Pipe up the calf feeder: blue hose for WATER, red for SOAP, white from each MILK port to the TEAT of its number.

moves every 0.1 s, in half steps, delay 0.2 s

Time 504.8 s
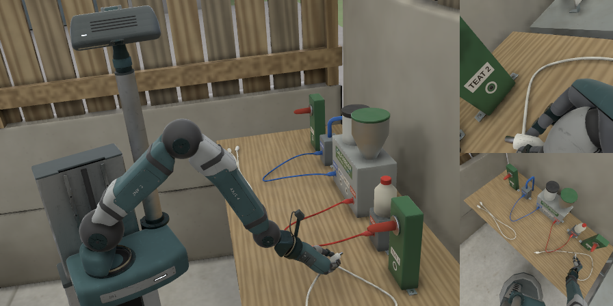C524 R554717528561549563544545422003t516533624i516558626m507545563e459607515

R530498483519522520500
R532498484519524520500
R535502485518524518500
R539506485515522517500
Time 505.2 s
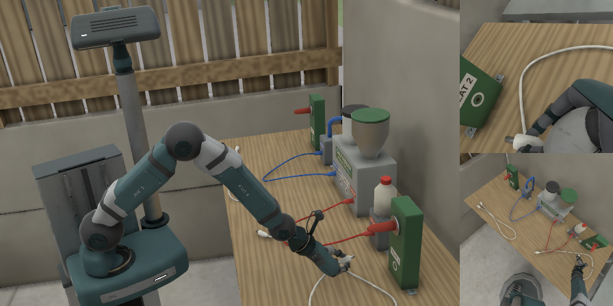C524 R561717524565549559519564425003t516533624i516558626m507545563e461609515

R546510489512518514500
R549516491508514512500
R547522497505508506500
R542522499
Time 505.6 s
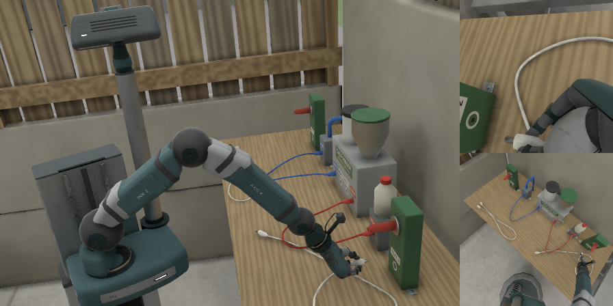C524 R570719522567551554503571430003t516533624i516558626m507545563e466616514

R525512501
hold
hold
R499500498
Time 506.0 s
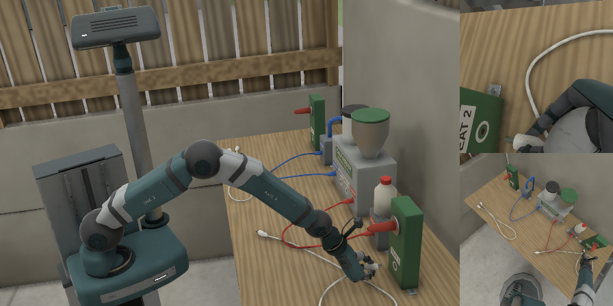C524 R577722522567551554500572431003t516533624i516558626m507545563e470622514

R504502498t504532486i506469484
R517506498t504534484i506467482
R529508499498498501500
R533506499
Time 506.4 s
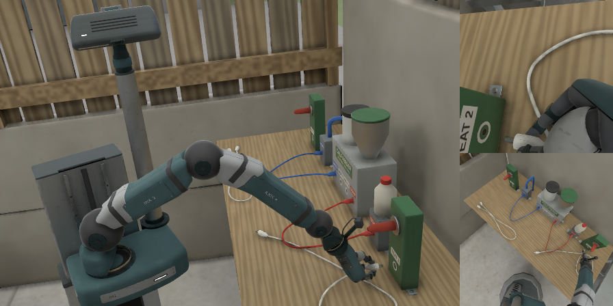C524 R578722522567551554500572431003t516533624i516558626m507545563e471623514

R527502500
R513498500
hold
hold
